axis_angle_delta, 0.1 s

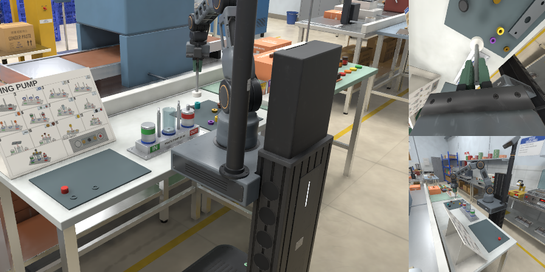R 450 -223 232, 0 -1 -100, -76 -65 0, 11. Base. Camera -704 1056 730, 59 -69 -43, -75 -66 4

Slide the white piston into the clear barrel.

position: -1.5 4.9 4.7; rotation: 0.39 0.00 -0.92 1.3; gripper: 0.7
base: 0.0 0.0 0.0
